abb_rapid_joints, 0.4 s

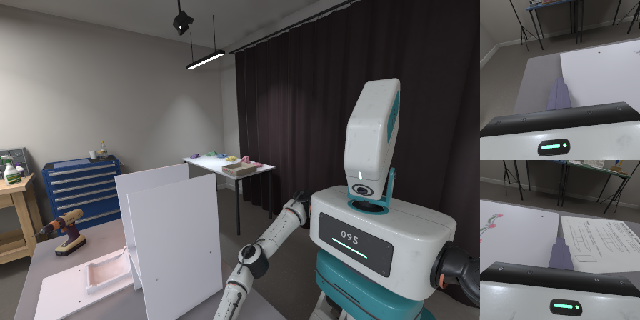R joints 68 -3 -87 30 13 -30 -108, 805 -34 16, 87 8 -48, 10 -99 2, 0. L joints 41 34 -34 63 18 -32 -149, 755 401 16, 87 11 -48, 12 -99 -2, 0. Torso joints 261. Base. Camera 654 275 703, -50 -84 -22, -86 51 -3
T_ROB_R: MoveAbsJ [67.9,-3.3,-86.8,30.4,13.5,-30.4,-108.3], vmax, fine, tool0;
T_ROB_R: g_MoveTo 0.0;
T_ROB_L: MoveAbsJ [40.9,34.4,-34.3,63.2,18.3,-32.2,-149.0], vmax, fine, tool0;
T_ROB_L: g_MoveTo 0.0;
Set_torso [260.8];
Set_base [0.0,0.0,0.0];

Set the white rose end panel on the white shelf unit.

T_ROB_R: MoveAbsJ [68.7,-5.0,-86.4,30.8,15.0,-30.8,-109.6], vmax, fine, tool0;
T_ROB_L: MoveAbsJ [41.4,33.5,-34.8,65.9,18.4,-34.5,-148.3], vmax, fine, tool0;
